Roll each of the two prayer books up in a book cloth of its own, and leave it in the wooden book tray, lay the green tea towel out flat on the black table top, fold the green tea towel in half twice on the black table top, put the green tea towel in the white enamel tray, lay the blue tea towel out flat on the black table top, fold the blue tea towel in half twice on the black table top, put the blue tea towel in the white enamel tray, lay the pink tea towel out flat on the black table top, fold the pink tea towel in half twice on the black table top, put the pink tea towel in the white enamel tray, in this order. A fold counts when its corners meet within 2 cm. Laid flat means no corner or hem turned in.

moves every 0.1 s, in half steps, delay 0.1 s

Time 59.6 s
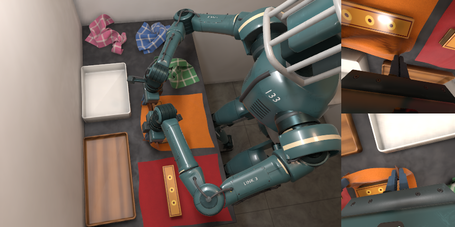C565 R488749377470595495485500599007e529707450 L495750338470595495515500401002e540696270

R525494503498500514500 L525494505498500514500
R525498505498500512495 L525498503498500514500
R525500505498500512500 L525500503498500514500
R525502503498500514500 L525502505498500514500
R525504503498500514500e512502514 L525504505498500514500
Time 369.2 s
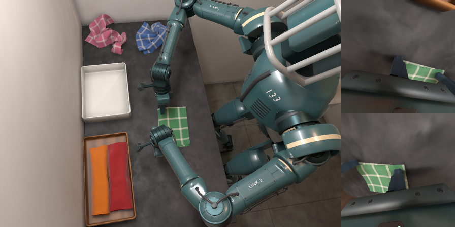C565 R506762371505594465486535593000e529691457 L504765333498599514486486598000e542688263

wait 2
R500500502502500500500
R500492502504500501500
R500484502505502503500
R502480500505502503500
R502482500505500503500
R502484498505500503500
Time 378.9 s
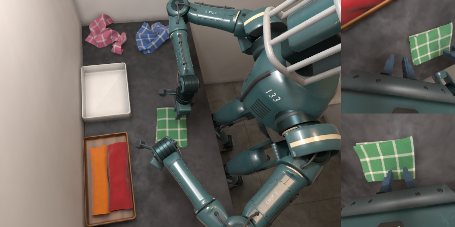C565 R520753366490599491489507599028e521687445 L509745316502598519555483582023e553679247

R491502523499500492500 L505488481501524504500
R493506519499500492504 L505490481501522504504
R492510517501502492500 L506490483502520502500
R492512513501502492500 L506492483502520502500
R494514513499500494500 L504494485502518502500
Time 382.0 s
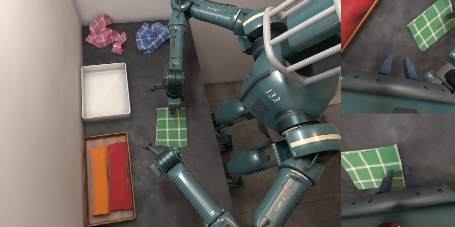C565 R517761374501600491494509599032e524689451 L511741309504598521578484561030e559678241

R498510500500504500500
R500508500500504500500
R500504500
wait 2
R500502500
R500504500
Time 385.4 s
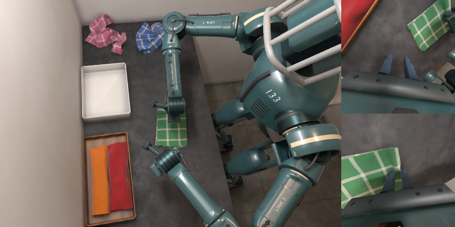C565 R517762372499594533496467594018e516690425 L511741309504598521578484561030e559678241

hold
R500506500498500500497
R500504498496500501500
R500504500490500499500
R500506500482500498500
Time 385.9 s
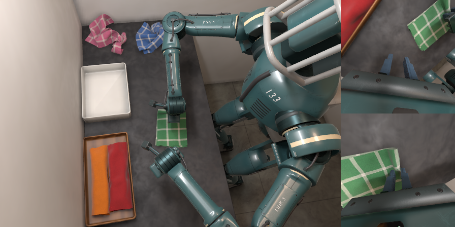C565 R517762371499595530497470595016e516690427 L511741309504598521578484561030e559678241

R500504500478500499496
R500504498476500499500
R502504498478500499500
R502504500480500499500
R500504498484500500494
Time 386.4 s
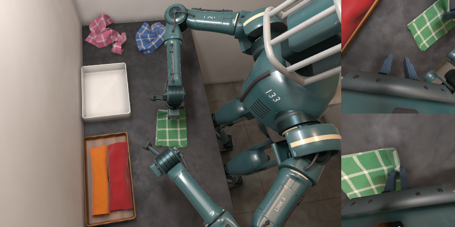C565 R517763371500600510496490599012e519691439 L511741309504598521578484561030e559678241

R501502494488500500494
R501502492492500499500
hold
hold
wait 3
R500502500498500500500 L503502506502494500497
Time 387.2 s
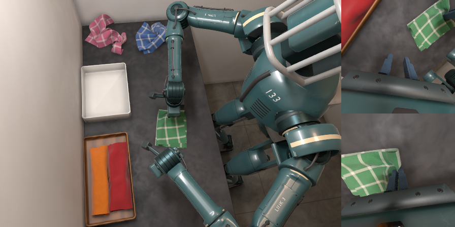C565 R517763370500600503496497600005e520692441 L511741309504598521578484561030e559678241

R500502500496500501500 L508506513502486498500
R500500500496500499500 L511510521502480498495e496494503
R500498500496500499500 L513510524502478498494e495498505
R500498500494500501500 L516510528504476497500e498506502
R500498500492500501500 L518512530503472495496e496506503
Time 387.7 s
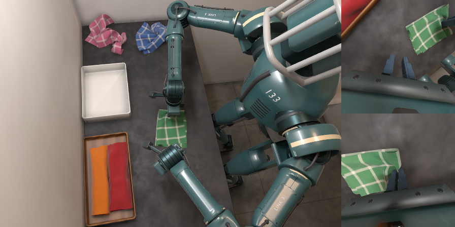C565 R517763370500600500496500600005e521692443 L514743314502597523567481572021e558678242

R500498500490500499500 L518512532503470495500
R500498502488500500500 L519514534503468495496
R498496502488500500500 L519512536505468495500
R500498502488500500500 L523516535505468495497
R500498500486502500500 L521516535505466495500
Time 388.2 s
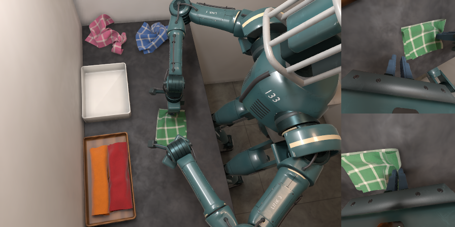C565 R517762371500599489496511599005e524693450 L520747324499596527540476588010e556680244

R500498502486502500500 L519516536505466493500
R500498502486500500500 L519516534505470493500
R500498502486500500500 L518516532505472495497
R500498502488500498500 L518516530505474495500
R500500500488500498500 L516516526505476493495
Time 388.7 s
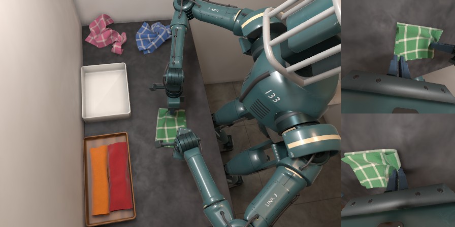C565 R517761371500597477497523597005e529694457 L525751332496595530514471594004e554684247

R500500500490500499500 L513516522505480493500
R500498502492500499500 L511516521503484495500
R500498502494500501500 L508516517502488498500
R500500500496500501500 L508518515502490498500
L508518513502490498500
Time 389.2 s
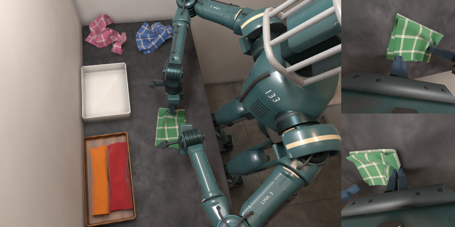C565 R517761371501595469497531595004e531694460 L528755338495594532498467595000e552689249

L508518511502490498500
L506520511502492498500
L506520511502494498500e495508509
L505518509502494498500
L503514508502494498500
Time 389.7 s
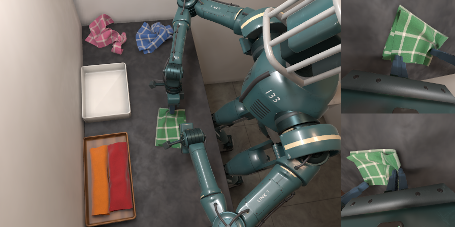C565 R516761371501595469497531595004e531694460 L530760341495594533490466594000e551692252

L503512506502494498500
L503508506
hold
L500502500
hold
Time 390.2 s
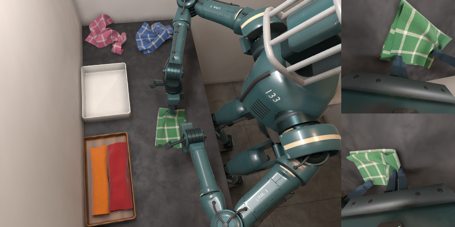C565 R517761371501595469497531595004e531694460 L530763342495594534486465593000e551693252

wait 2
L500502500
L500504500
L500504500
L500504500
L500504500
L500504500
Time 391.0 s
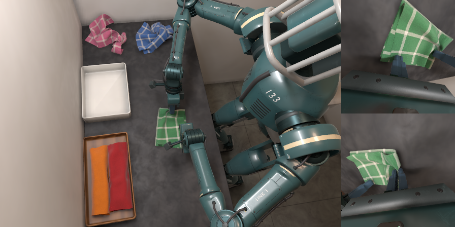C565 R517761371501595469497531595004e531694460 L530764342495594534486465593000e551694252

L500504500
L500504500
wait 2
L500504498
L499504494
L499504492
L499504490
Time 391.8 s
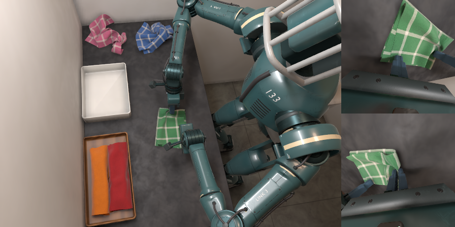C565 R517761371501595469497531595004e531694460 L530764341495594534486465593000e551694252

L497504490
L497504490
L497502490
L497504490
L499504492
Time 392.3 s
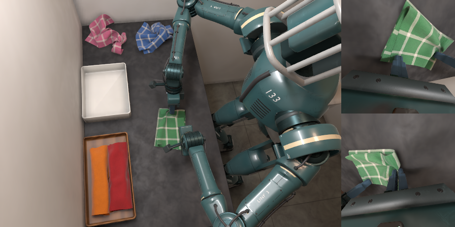C565 R517761371501595469497531595005e531694460 L529764339495594535486465593000e553694250

L499504492
L499504490
L497504490
L497504490
L497504490
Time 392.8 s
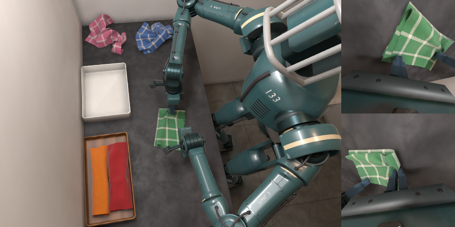C565 R517761371501595469497531595005e531694460 L529764338495594535486465593000e553693249

L497504490
L499504490
L499504492
hold
hold
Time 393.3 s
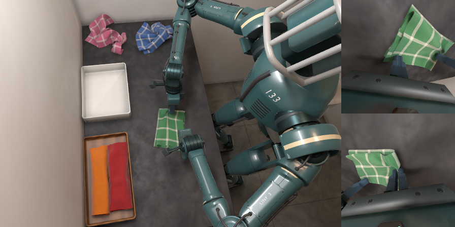C565 R517761371501595469497531595005e531694460 L529764337495594535486465593000e554693248

hold
R500500500500500500505
R500500500500500500513
hold
R500498500
R500492502
R501488504
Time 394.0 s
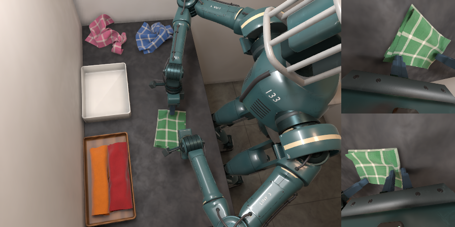C565 R517761371501595469497531595018e531694460 L529764337495594535486465593000e554693248

R501482506
R501478506500500502500
R499474506
R499474508501500504500
R503480506
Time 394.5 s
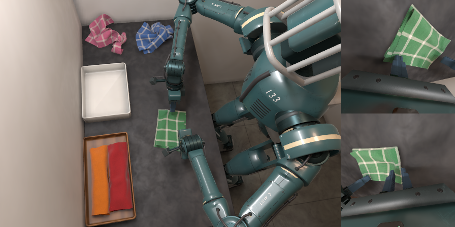C565 R517755373500595469496531595018e533691463 L529764337495594534486465593000e554693248

R505488503498500502500
R506496501498500502500
R510500499499500504494
R517504494501500504500
R523504491501502504491e495498495
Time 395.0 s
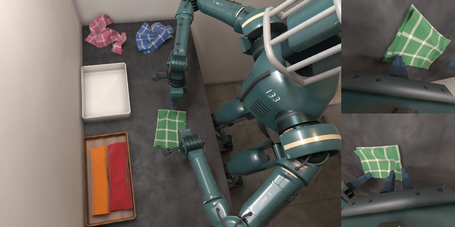C565 R519753374496595468495532595013e533691464 L529764337495594534486465593000e554693248

R527506488499502504500
R527504488499500504500
R529506488
R525506489500500502493
R521504491499502504500
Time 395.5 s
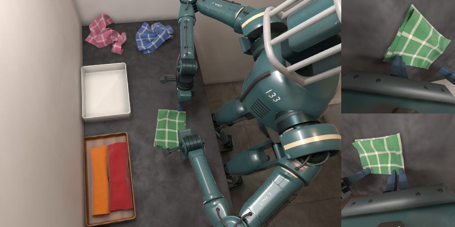C565 R527755370493594468495532595000e532692462 L529764337495594534486465593000e554693248

R515502494
R508502497
hold
hold
R500506498
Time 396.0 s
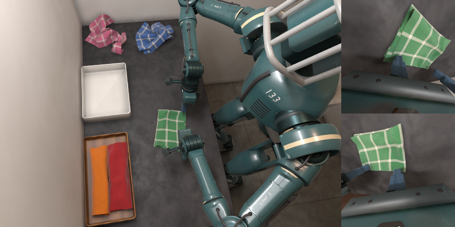C565 R529755369491594467495532594000e532693461 L529764337495594534486465593000e554693248

R499512496502502498500
R501516496501504496500
R501520496499504496500
R501520494499504496500
R501520494501504496500
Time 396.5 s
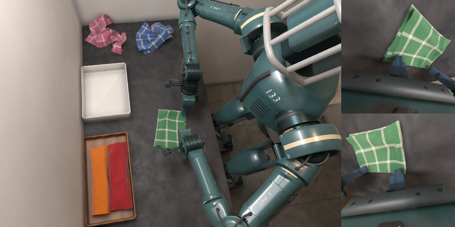C565 R529759368493594468499532595000e532696460 L529764337495594534486465593000e554693248

R499516496501502496500
R500512498500502498500
R502506498
hold
R500500500
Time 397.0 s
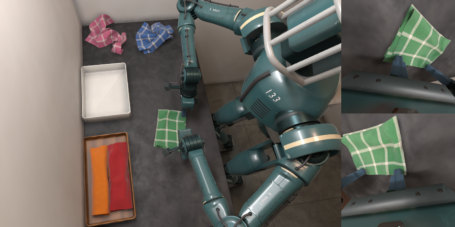C565 R529762368494595468501532595000e532698459 L529764337495594534486465593000e554693248

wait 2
R500504500
R500506500
R500508500
R500508500
R500508500
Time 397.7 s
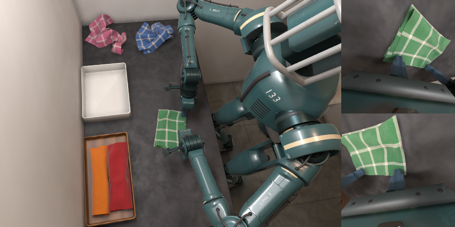C565 R529763368494595468501532595000e532698459 L529764337495594534486465593000e554693248

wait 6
L500502498
L499504494
L499504492
L499504492
L497504492
L497504492
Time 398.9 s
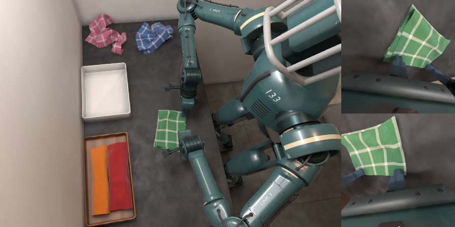C565 R529763367494595468501532595000e532698459 L529764335495594535486465593000e555693247

L497504490
L499504490
L499504490
L497504492
L497504490
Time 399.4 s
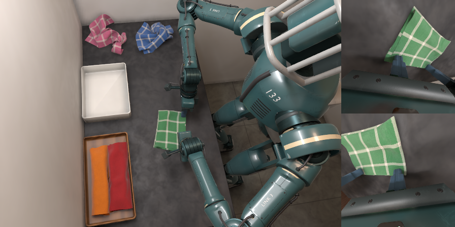C565 R529763367494594468501532595000e532698459 L528764334495594535486465593000e556693246

L497504490
L499504490
L499504490
L499504490
hold
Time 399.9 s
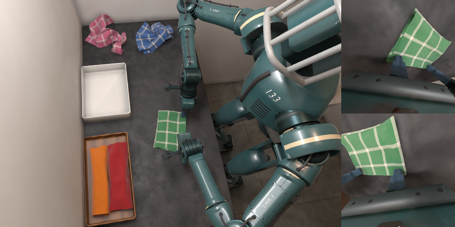C565 R529763367494594468501532595000e532698459 L528764333495594535486465593000e557692245

hold
hold
L498502498498500498500
L498498498
L498494500
L498490502498500500500
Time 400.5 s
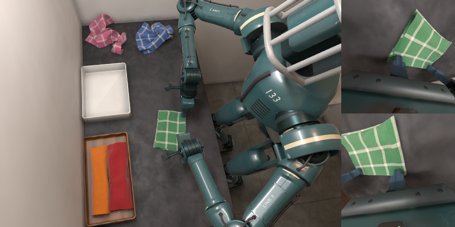C565 R529763367494594468501532595000e532698459 L528763332495594534486466593000e557692246

R498504502 L498484500
R499498504500500498500 L497480496498502500510
R497490506 L495476493498506500506
R497480506500500500510 L493472493498508502507
R497476506500502500507 L492474489496508503500
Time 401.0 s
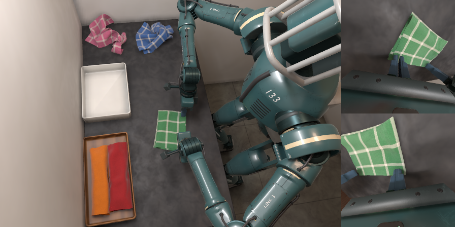C565 R529761368495595468501532595002e532697460 L527757331496594532490467594004e556689245

R497478508498502498505 L492476487496510503504
R497482508 L490480487499512504500
R495488507498500498504 L490482487497514505504
R493494507 L490482483497518505500
R493500509 L487484482497522505500
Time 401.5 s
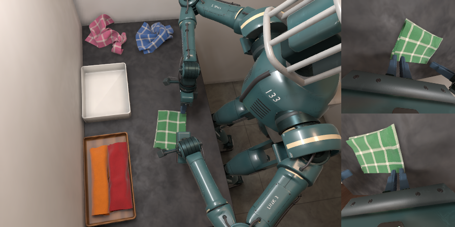C565 R527756371496594466502534594009e534694463 L524752327496595530503470595010e557685243

R493502507498500498500 L485484478495526505500
R489502508496500499506 L485484478495528507506
R487502510496500499500 L485486476497530506500
R487502510496498499504 L484486474495532505504
R485502508496500499500 L484486474495532505500
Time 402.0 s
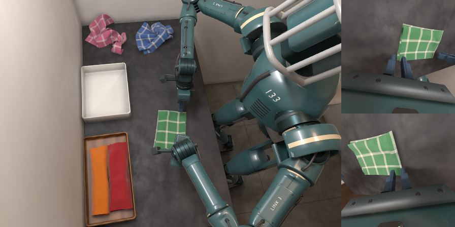C565 R525757373497593463502537593019e536693466 L520747321499596527530474592020e559682242

R483502508494500499504 L485486476497532506503e503482495
R483502508494500499500 L485488476497532506500e503482495
R483502508496500499503 L485488478497532505503e502490498
R485502506496500499500 L487490478497530505500
R487504506496500499500 L487492478497528505503
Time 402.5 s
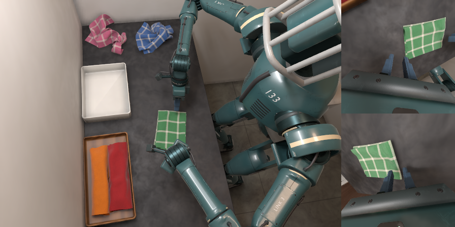C565 R520757375498591459503541591026e539693469 L516744315501597525555479581026e559678241

R487502506496500499500 L489492481496524503500
R489502506496500499504 L490492485498522502500
R493502505 L492494487498518502500
R494502503 L494496489498512502500
R496500501
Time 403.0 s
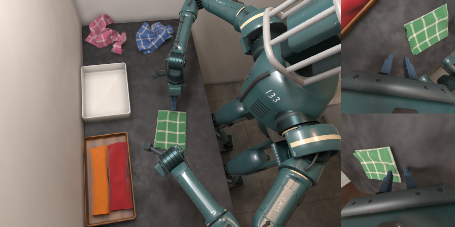C565 R517758376499590456503544590030e540693470 L514742310503597522571482568029e560678241

hold
R500500500 L500500500500500500500
hold
R500500500498498498500
R500502498494498499500
R498504498492500501500
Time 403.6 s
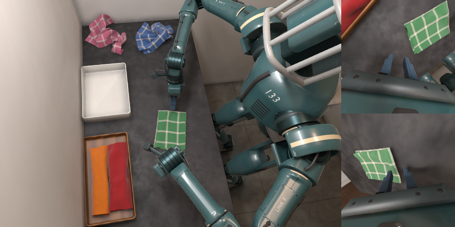C565 R517758376500589455503545589030e540693470 L513742310503597522572482567029e560678241

R497504496488500502500
R495504495484500500500
R495506493482500500500
R497506492482500500500
R497506492484500500500
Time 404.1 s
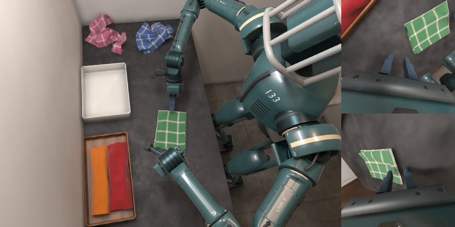C565 R516759375500582442502558582030e544695473 L513742310503597522572482567029e560678241

R495506495486500502500e506500503
R495504493490500501500
R497502492492500501500
R499502492
R499502492
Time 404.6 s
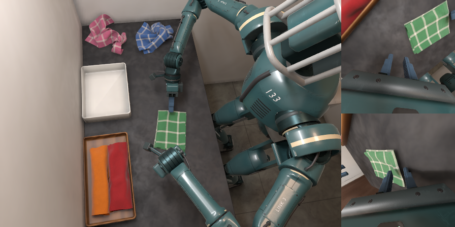C565 R515760373499576435501565576030e545695473 L513742310503597522572482567029e560677241

R499502490
R499502490
R501502490
R500502488
R500502488
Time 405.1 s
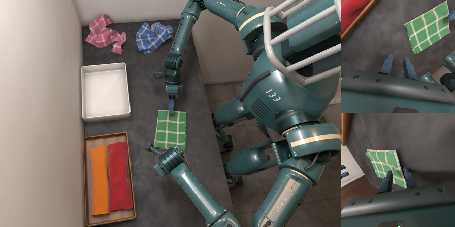C565 R515760371499577436502564577030e543696472 L513742310503597522572482567029e560677241

R501502490
R499500492
R499498492
R499494492
R501490494
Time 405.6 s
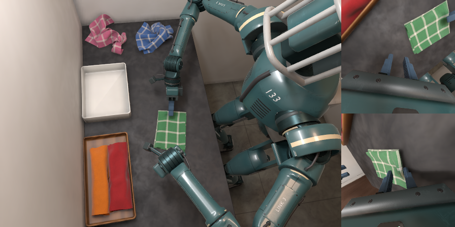C565 R515760368499576436501565576030e542697470 L513742310503597522572482567029e560677241

R501488494
R499488494
R499488496
R499488496
R499490496
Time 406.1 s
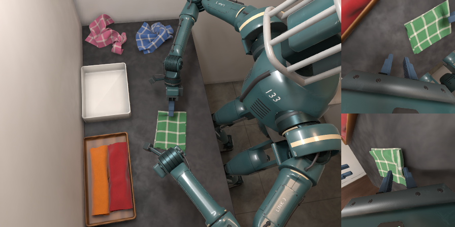C565 R515756367499576435501565576030e541696470 L513742310503597522572482567029e560677241

R499492496
hold
hold
hold
R500502500
R502504498
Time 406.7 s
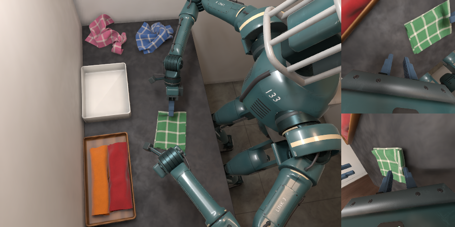C565 R515756366499576435501565576030e541696470 L513742310503597522572482567029e560677241

R501506496500500500497
R499508496500500500497
R499510496
R499510494
R499510494
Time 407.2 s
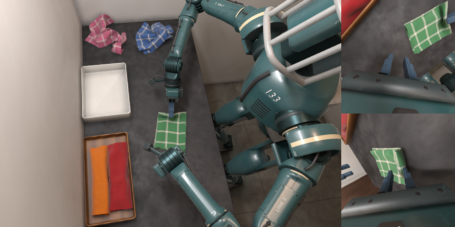C565 R515758365499576435501565576027e540697469 L513742310503597522572482567029e560677241

R501508494
R501508494
R499506496
R500504498502502500500
hold
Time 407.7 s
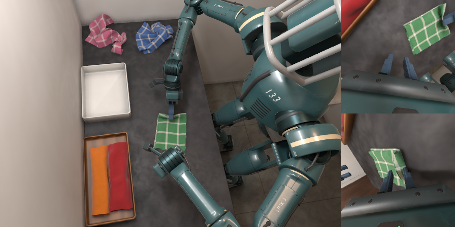C565 R515760364499577436502564577027e539698467 L513742310503597522572482567029e560677241

R500500500500500500500
hold
hold
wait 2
R500500498502500500500
R500500498508500499500
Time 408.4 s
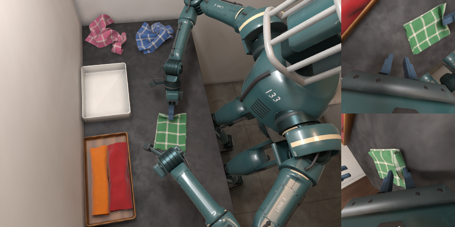C565 R515760364499577436502564577027e539698467 L513742310503597522572482567029e560677241

R500502498512500500500
R500502498516500500500
R500502498520500499500
R500502498522500499500
R500504498524500501500e469490468
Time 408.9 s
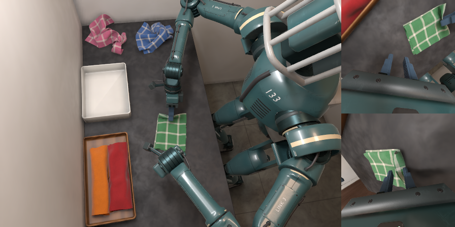C565 R515760363499587451503549587027e534697462 L513742310503597522572482567029e560677241

R499504496524500501500
R497504496524500499500
R500504498522500499500
R500504498522498499500
R500502498520498499500
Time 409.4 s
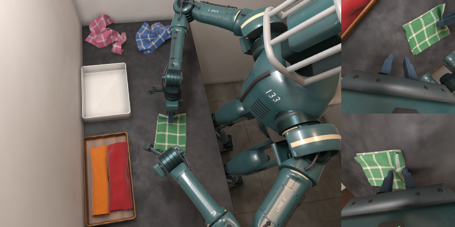C565 R515761362499595469502531595027e526695452 L513742310503597522572482567029e560677241

R500502498516500500500
R500502498512500500500
R500500498508500501500
hold
hold
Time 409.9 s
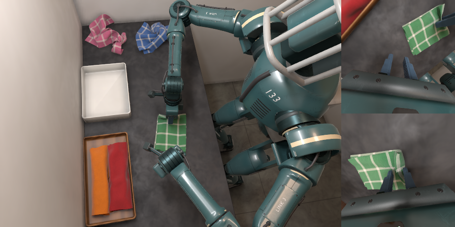C565 R515761362499598479502521598027e523694446 L513742310503597522572482567029e560677241

R500502502502500500497
R501504504504500499493
R501504504506500499500
R501504504508500499496
R501504504508500499500
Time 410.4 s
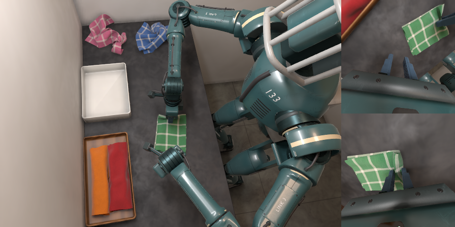C565 R515762363500599483502517599016e523694445 L513742310503597522572482567029e560677241

R501504504506500499493
R501502504
R501500504500500500497
R501502504
R501504504
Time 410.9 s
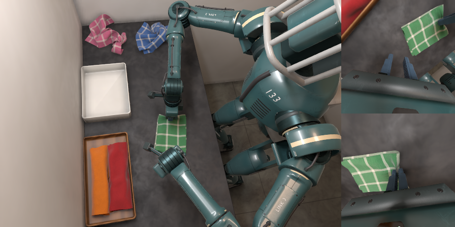C565 R515762364500599486502514599005e522694445 L513742310503597522572482567029e560677241

hold
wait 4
R499504504
hold
R500504502500500500490
hold
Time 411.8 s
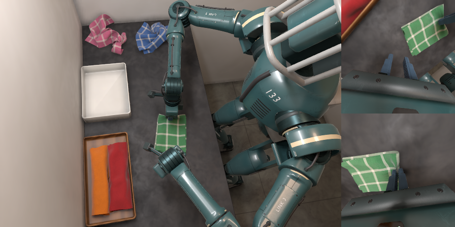C565 R515762364500599485502515599004e523694445 L513742310503597522572482567029e560677241

hold
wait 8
R500502500502500500500
R500498500
R500496498e495490497
R498490498
